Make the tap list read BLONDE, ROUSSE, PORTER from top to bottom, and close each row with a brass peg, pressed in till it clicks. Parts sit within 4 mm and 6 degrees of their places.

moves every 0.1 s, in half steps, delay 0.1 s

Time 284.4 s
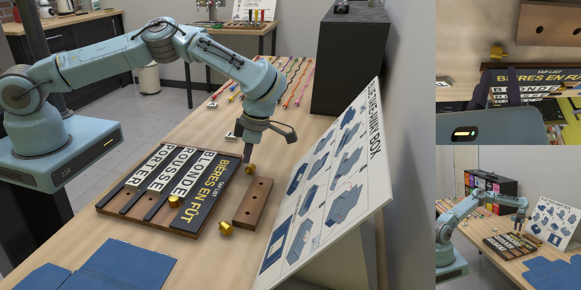C530 R513604416479598499496499400030e463539470

R506494506500466514500
R507496504498466513500
R507498504497466514500
R507498507497464514500
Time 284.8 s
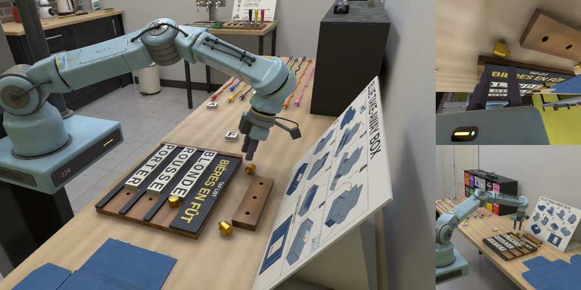C530 R515603418470595491523499403030e463540468

R508498506497464514500
R508498506494464514500
R510500504494466514500
R508502506493466513500e503520514
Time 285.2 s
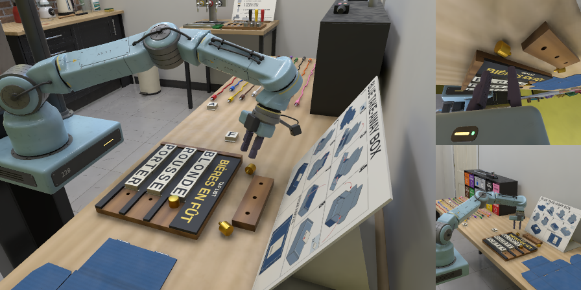C530 R517603419464591479548499412030e464543468

R508502503493466513500
R508502506491464511500
R510502502490464510500
R508506503490466510500
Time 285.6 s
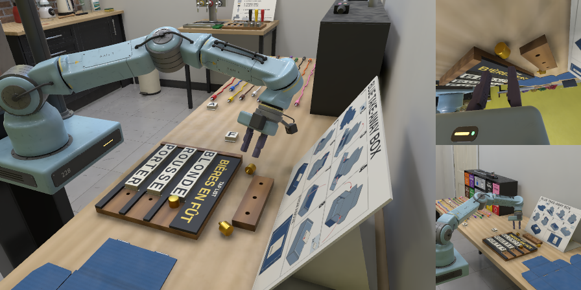C530 R518603419463587466568500426030e464545471

R508508503490468510500
R506506500491472508500
R503504500493478504500
R501502499496488501500
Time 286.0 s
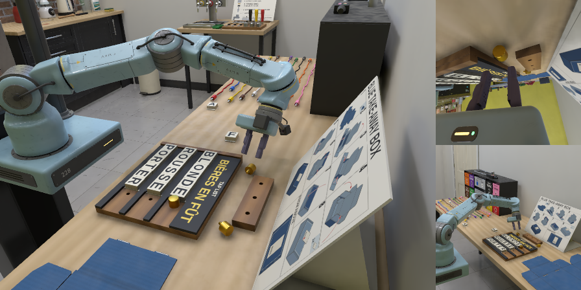C530 R520605420468581451584500445030e463547478

R500500500499496501500
hold
hold
hold
hold
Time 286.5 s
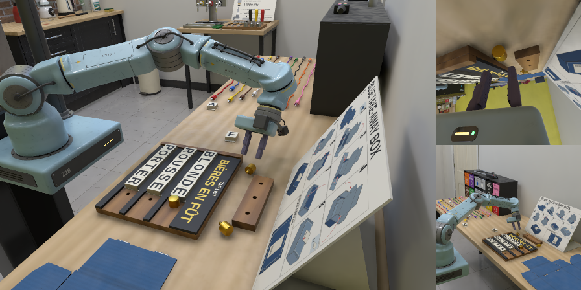C530 R520605420468581450585500447030e463547479

hold
R503520500
R507540502500502500500
R506542500
R501534499
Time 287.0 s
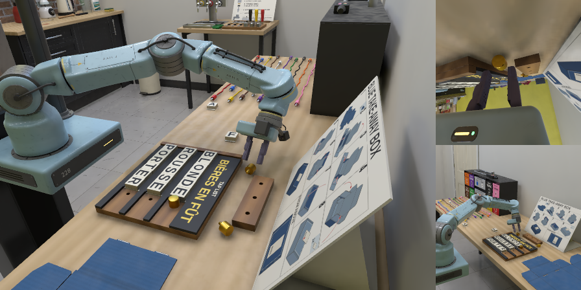C530 R521610420468581450584500446030e463550478

R500520500
R500512500
hold
hold
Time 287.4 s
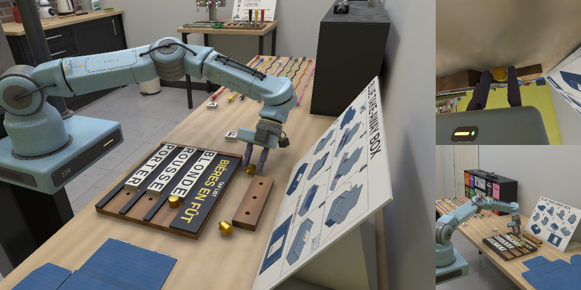C530 R521614420468581450584500446030e464553477

R500500500500500500470
hold
hold
hold
hold
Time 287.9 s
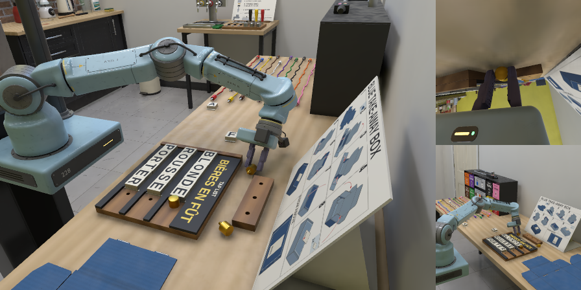C530 R521614420468581450584500446023e464553477

hold
hold
hold
R500482500501500499500
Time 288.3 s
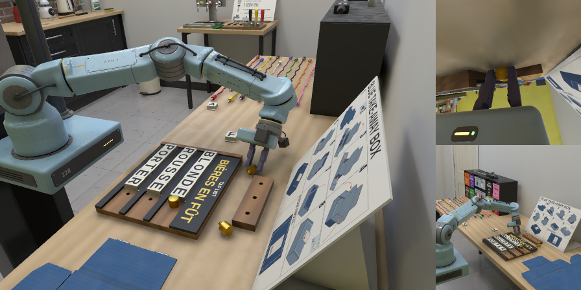C530 R521614420468581450584500446022e464553477

R499464499504500496500
R487454493516498490500
R473456487527496485500
R461464479530496482500
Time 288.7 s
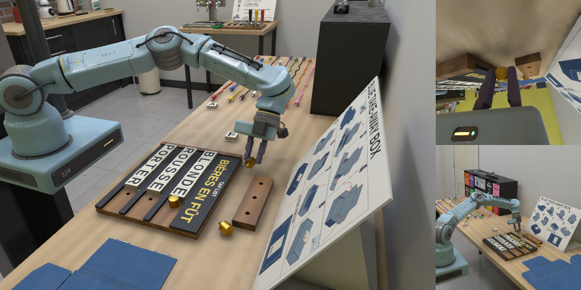C530 R518606418475588460585500447022e461540478

R454476475530496482500e475414491
R450486474530496482500
R448490472530496482500
R447494471531496484500
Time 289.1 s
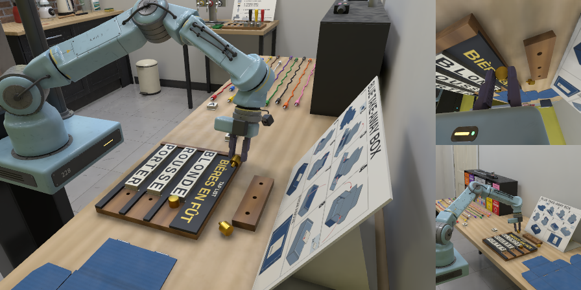C530 R507602413489597480587500450022e456521473

R448496469531496484500
R447496471533496482500
R447496471533496482500
R447496471531496484500
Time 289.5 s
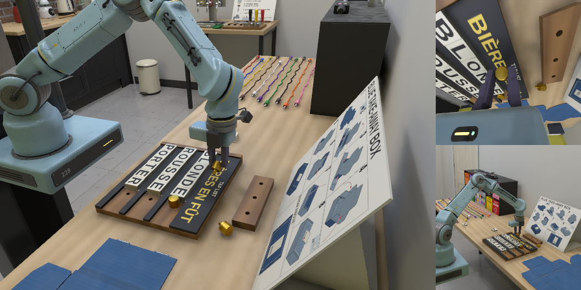C530 R496601406503600504588500452022e449507458

R448494472530494485500
R447494471531494484500
R447494471533496485500
R447494471533496485500
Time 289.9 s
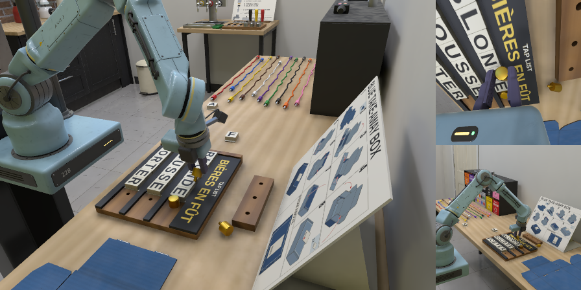C530 R484600400514595527590500456022e441500439

R447494471533496485500
R445494469533496485500
R445494469533496485500
R447496471533496485500
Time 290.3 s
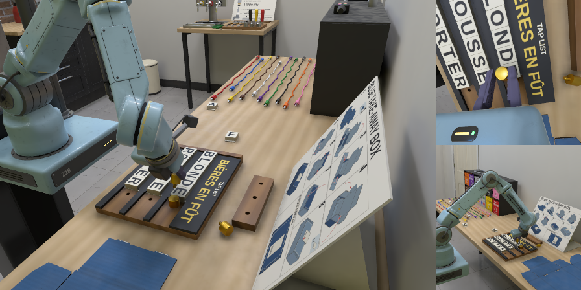C530 R473599394522585547591500458022e435498425

R447498471533494488500
R448502469533494488500
R450506471531496486500
R461512477526498489500
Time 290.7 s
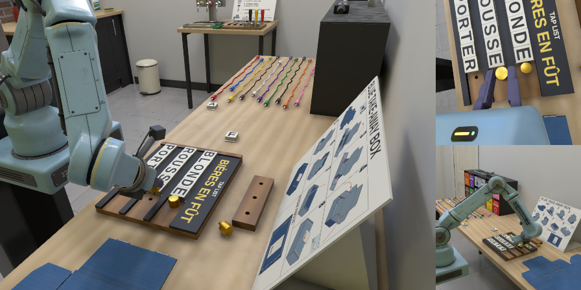C530 R462599388528568567592500461022e428502407

R476516487519498493500
R490514496510498496500
R496508499506498497500
hold
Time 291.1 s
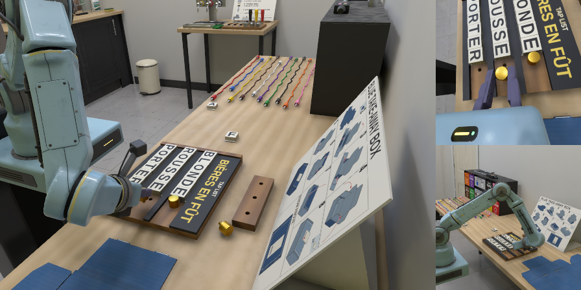C530 R457602386531558576593500463022e424508395

R500502500
hold
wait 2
R504506516
R509512530499502501500
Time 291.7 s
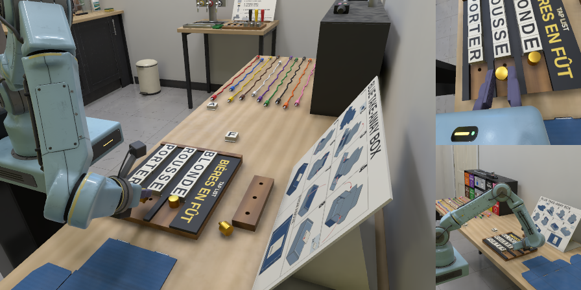C530 R457602386531557576593500463022e424509395

R511510531
R507506521
R504504510
R504504504
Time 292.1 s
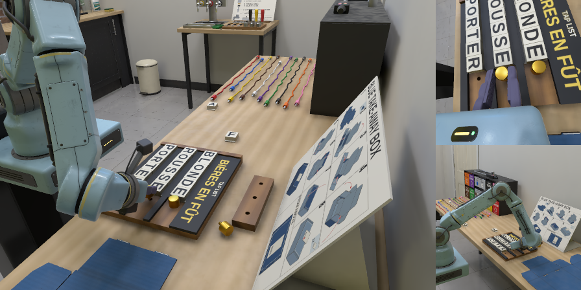C530 R459604391531558575593500462022e426508398

R501508501
R500512500
R499508499
hold
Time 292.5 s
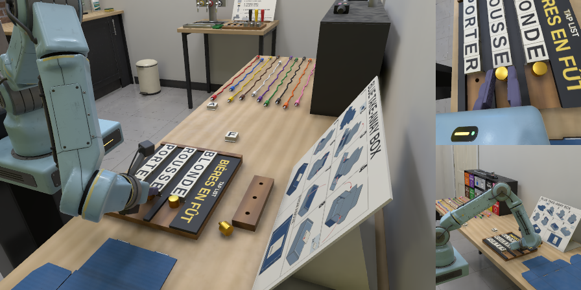C530 R459606392531558575593500462022e427509397

hold
R500510500
R500518503
R500518503
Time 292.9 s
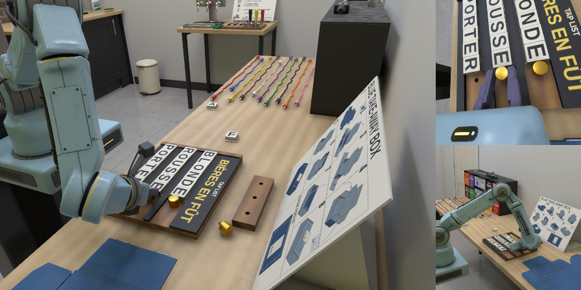C530 R459607392531558576593500462022e427510397

R500518503
hold
hold
hold
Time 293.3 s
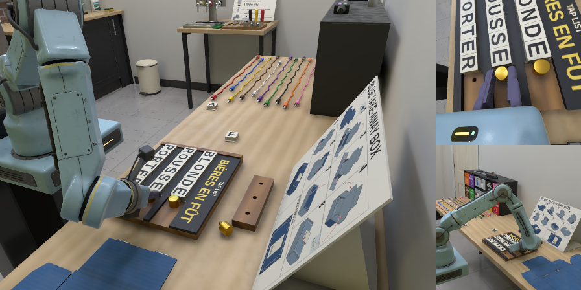C530 R459608392531557576592500462022e427511396

R501506501
R500500500499500499510
R500500500499500499508
hold
hold
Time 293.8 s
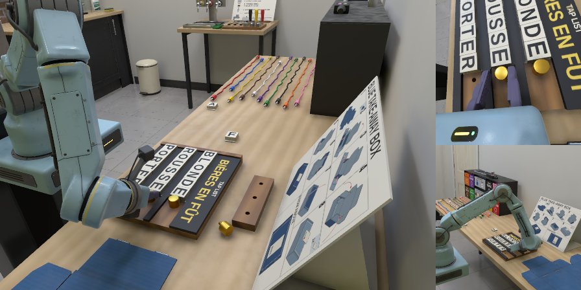C530 R459608392532557576592499462030e427511396

hold
hold
R504482499499500501500
R511468495494502503500e504476527
R529472486484508507500
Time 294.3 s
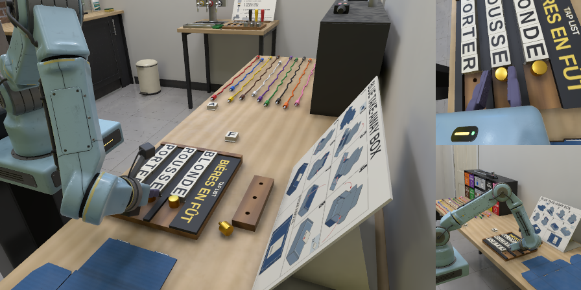C530 R460605391532559574592499461030e427508399

R544488477476514512508
R552494470471516516500
R552498470471516516500
R553500471471516516500
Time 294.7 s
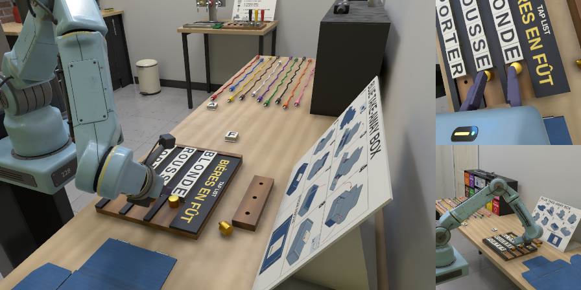C530 R469603386531574560588501453038e432506407

R552502470471516516500
R552504470473516518500
R552504470473516518500
R552502470473516521500
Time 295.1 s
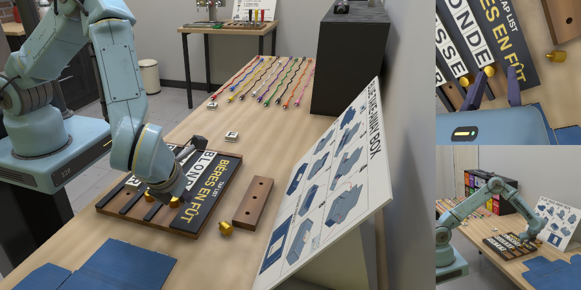C530 R481603379526588539582501442038e439507417

R549502470476516521500
R549504470476516521500
R549506470474516522500
R549506470477516522500
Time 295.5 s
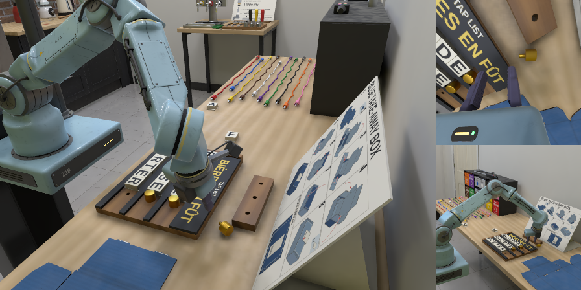C530 R491604373515597519574502433038e448514426

R546508473478516521500
R534510478481514518500
R526512486486510514500
R511510492493504507500
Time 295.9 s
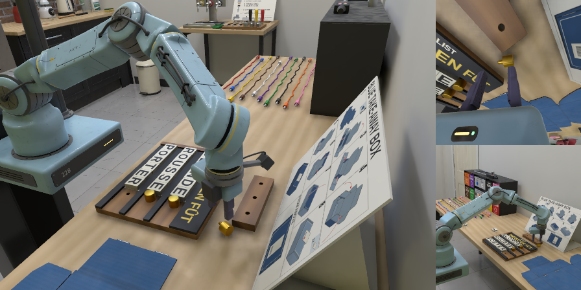C530 R501606367500600503565502424038e456529430

R503506497497502503500
hold
hold
R500500500
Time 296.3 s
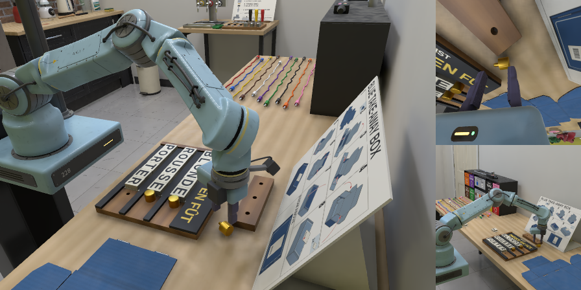C530 R501607366499600501565502424038e457530430

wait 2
R500518494
R502536490500502500500
R502540493
R499530499
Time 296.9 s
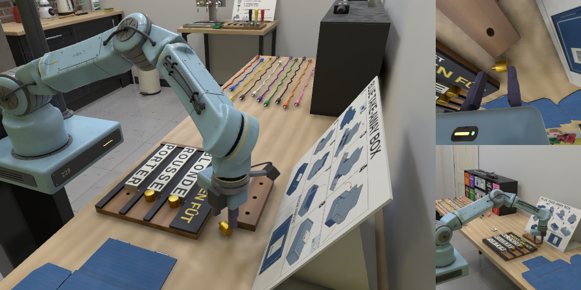C530 R501611365499600501564502423038e458533429

R500518500
R500510500
R500504500
hold
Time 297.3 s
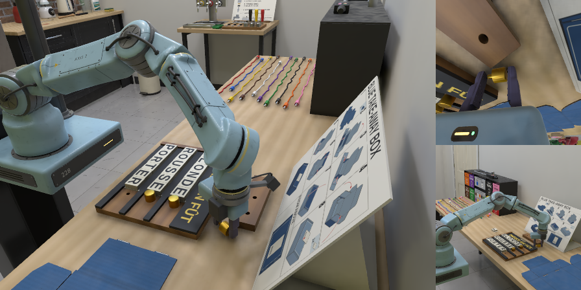C530 R501615365499600501564502423038e458535428

R500500500500500500462
hold
hold
hold
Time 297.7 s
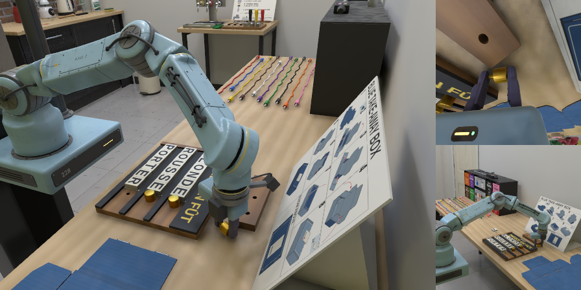C530 R501615365499600501564502423032e458535428

hold
hold
hold
hold
R500480500
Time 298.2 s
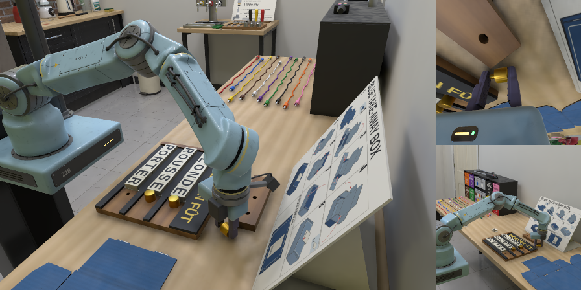C530 R501615365499600501564502423031e458535428

R501458504
R502444531500490500500e497462531
R504446565501478501500
R507464591501472501500
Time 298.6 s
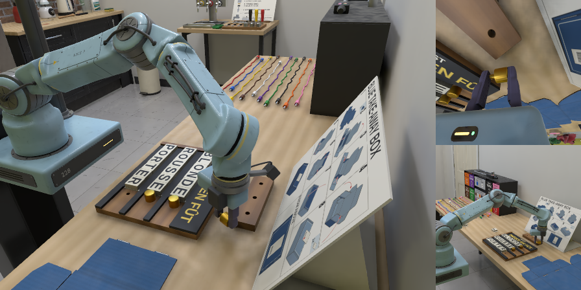C530 R502606370499600501568502427031e457527435

R508484601500470500500
R508496606500470500500
R509498611500470500500
R508498609500470500500
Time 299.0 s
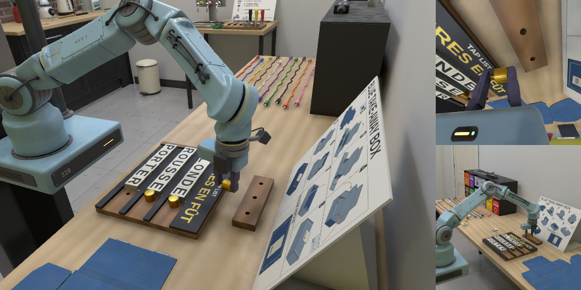C530 R503603389499600501581502442031e456520447

R508500609501468501500
R508500606501470501500e487482570
R508500606500470500500e486486569
R509502608500470500500
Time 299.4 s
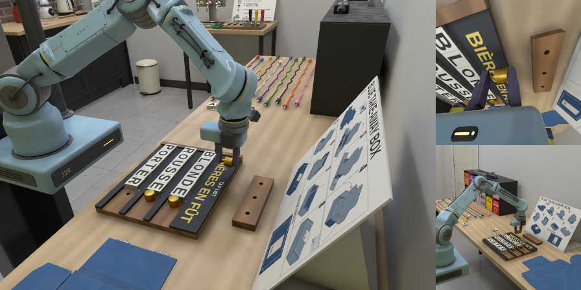C530 R506603416498600501593502465031e452513467

R509506605500470500500
R508522601500470500500
R507538588500472500500
R505548557500478500500
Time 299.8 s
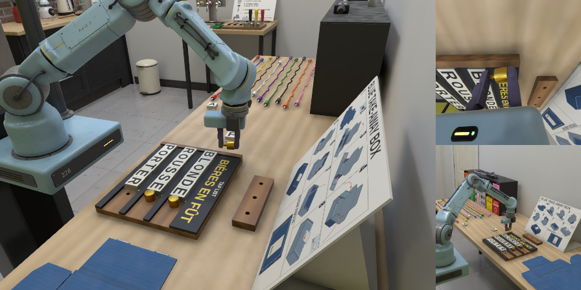C530 R508606438498600500599502487031e450513478

R502548526500486500500
R501534507500492500500
R499516501
R500504500
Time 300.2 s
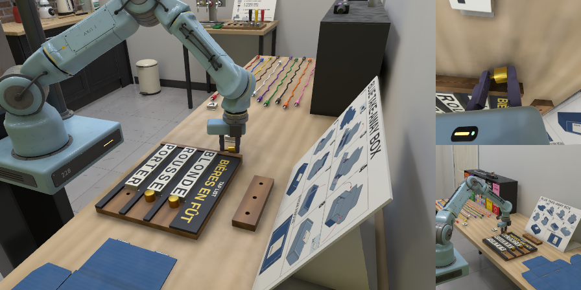C530 R508615444498600500600502496031e451516479

R500500500500500500510
R500500500500500500507
hold
hold
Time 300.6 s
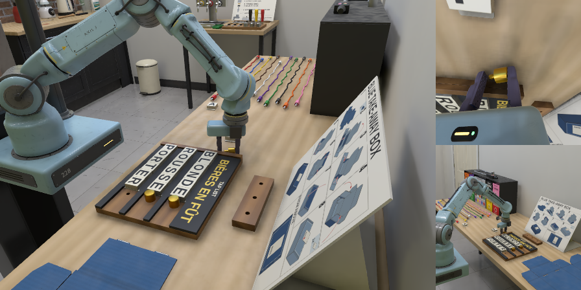C530 R508615444498600500600502497038e452517479

hold
hold
R503478500
R504460499500504500500
R503468497494516500500
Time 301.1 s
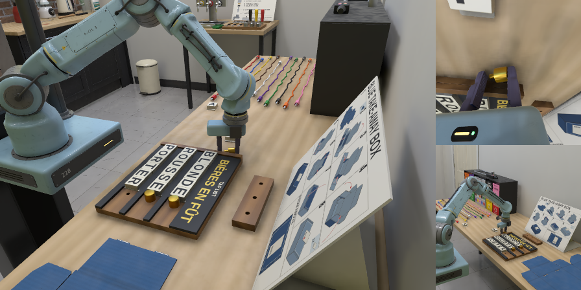C530 R508614444498600500600502497038e451516479

R503488497489528503500
R503496497486534503500
R500496494486536503492
R499496493486534503500
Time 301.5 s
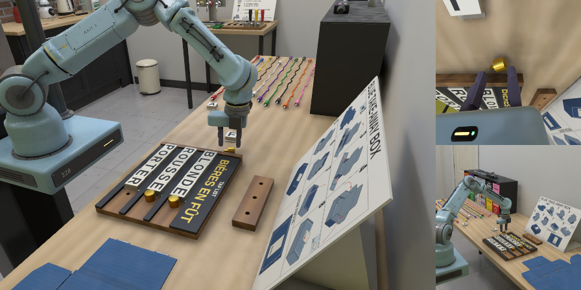C530 R509609443496600492597502475038e450518486

R500498494486534505500
R499498496487536507500
R499498496487536507500
R499496496487536507500
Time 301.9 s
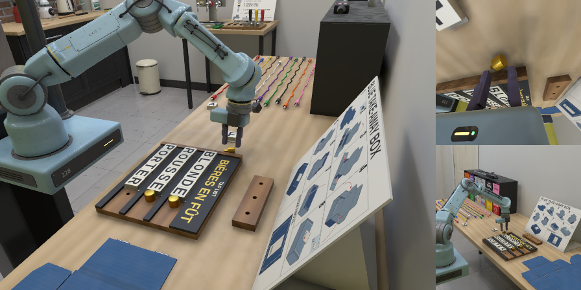C530 R509608442489598484587502450030e452524491

R499498496487536507500
R499498496489536508500
R499496496490534510500
R497496494491534511500
